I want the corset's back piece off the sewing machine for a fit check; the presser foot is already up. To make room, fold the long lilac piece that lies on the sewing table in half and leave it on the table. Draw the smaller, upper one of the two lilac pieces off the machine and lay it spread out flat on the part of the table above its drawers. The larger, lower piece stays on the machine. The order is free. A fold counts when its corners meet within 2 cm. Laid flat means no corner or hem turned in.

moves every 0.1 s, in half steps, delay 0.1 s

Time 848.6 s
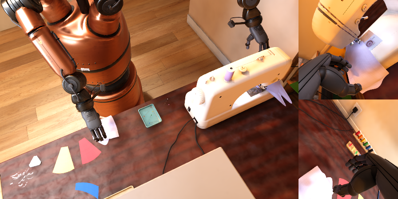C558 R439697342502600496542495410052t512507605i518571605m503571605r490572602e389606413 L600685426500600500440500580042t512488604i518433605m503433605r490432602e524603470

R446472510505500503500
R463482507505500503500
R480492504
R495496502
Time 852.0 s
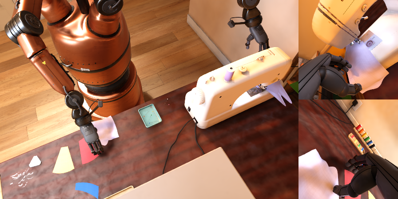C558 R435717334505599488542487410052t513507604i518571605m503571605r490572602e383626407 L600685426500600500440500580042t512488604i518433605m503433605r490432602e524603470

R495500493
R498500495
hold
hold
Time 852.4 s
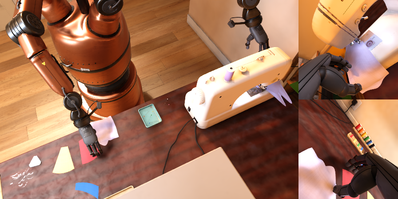C558 R434717333506599488542486410052t513507604i518571605m503571605r490572602e383626407 L600685426500600500440500580042t512488604i518433605m503433605r490432602e524603470

hold
hold
R499480502
R503462504
R522464509e519468507
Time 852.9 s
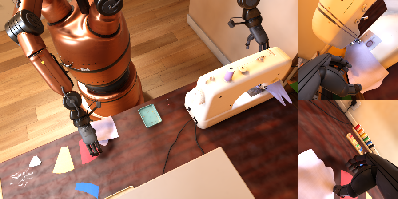C558 R434714332506599487542486410052t513507604i518571605m503571605r490572602e383625407 L600685426500600500440500580042t512488604i518433605m503433605r490432602e524603470

R543478516e535480510
R557490521e541494511
R564500524e544502515
R561504525e545508513
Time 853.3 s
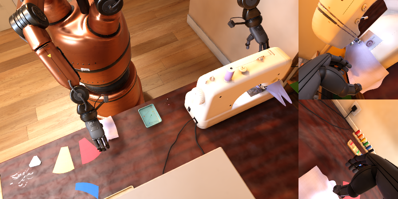C558 R444710336505599487542486410052t513507604i518571605m503571605r490572602e389620409 L600685426500600500440500580042t512488604i518433605m503433605r490432602e524603470

R552506521e540510513
R534516512e529518509
R515524505e516524503
R505528503
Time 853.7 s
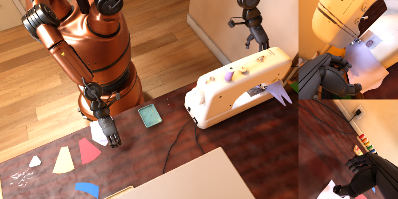C558 R454713340505599487542486410052t513507604i518571605m503571605r490572602e398623412 L600685426500600500440500580042t512488604i518433605m503433605r490432602e524603470

R502524501
R501514498
R498502495
R495500491
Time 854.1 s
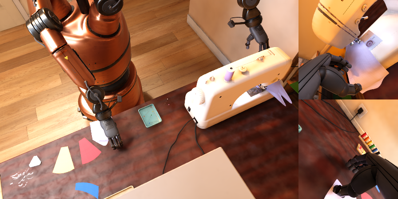C558 R454717340505599487542486410052t513507604i518571605m503571605r490572602e399627412 L600685426500600500440500580042t512488604i518433605m503433605r490432602e524603470

R495500487
R495500487t500500501
R496500489
R496500494
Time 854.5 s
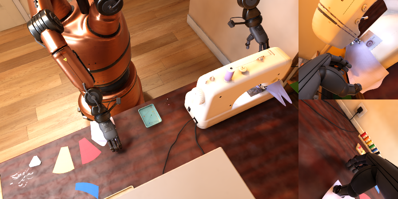C558 R453717337505599487542486410052t513507604i518571605m503571605r490572602e399629412 L600685426500600500440500580042t512488604i518433605m503433605r490432602e524603470

hold
hold
hold
R501482498
R500462500
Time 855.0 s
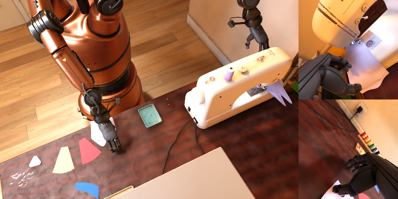C558 R453717337505599487542486410052t513507605i518571605m503571605r490572602e399629412 L600685426500600500440500580042t512488604i518433605m503433605r490432602e524603470

R497452501
R492450503
R480452506502498501500
R463456511505498503500
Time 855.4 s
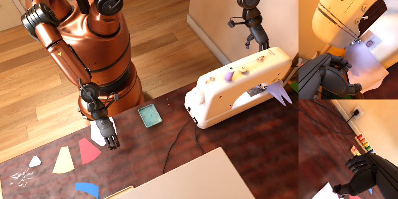C558 R452708337505599487542486410052t513507605i518571605m503571605r490572602e397621412 L600685426500600500440500580042t512488604i518433605m503433605r490432602e524603470

R443458517510500503500
R428458521511500505500
R426460520511500505500
R432464521511500505500
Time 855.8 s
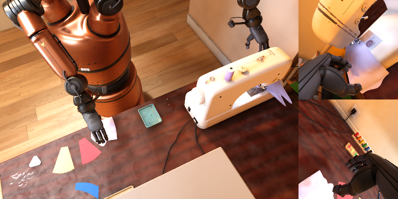C558 R441698340503600493542492410052t513507605i518571605m503571605r490572602e388607412 L600685426500600500440500580042t512488604i518433605m503433605r490432602e524603470

R449472518509500504500
R466482510507500503500
R484492506
hold
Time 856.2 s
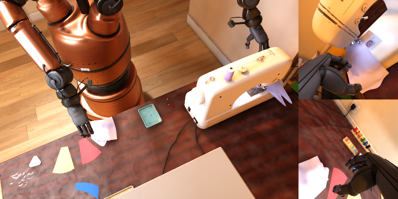C558 R429692344500600499542499409052t513507605i518571605m503571605r490572602e377600412 L600685426500600500440500580042t512488604i518433605m503433605r490432602e524603470

hold
hold
L502508486498506499500
L508518470498510499500e513536495
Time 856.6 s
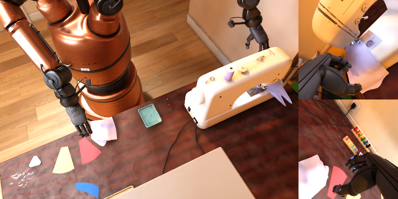C558 R429692344500600500542500409052t513507605i518571605m503571605r490572602e376600413 L600685425500600500440500580042t512488604i518433605m503433605r490432602e524603470

L511524463500512500500e517546488
L511524463500514500500e516550485
L509524467498514499500
L508524470498512499500
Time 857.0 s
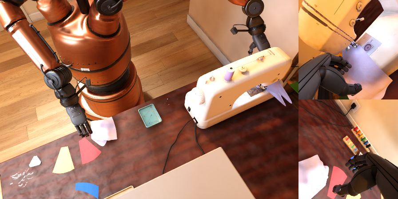C558 R429692344500600500542500409052t513507605i518571605m503571605r490572602e376600412 L603690417500600499449501586042t512488604i518433605m503433605r490432602e527612468

L506522478500508500500
L504522487
L503522493
L502520496
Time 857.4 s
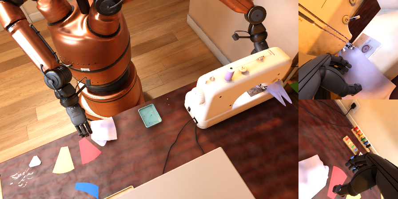C558 R429692344500600500542500409052t513507605i518571605m503571605r490572602e376600412 L604696413500600499453501588042t512488604i518433605m503433605r490432602e529620464

L501512498
hold
hold
hold
L500502500
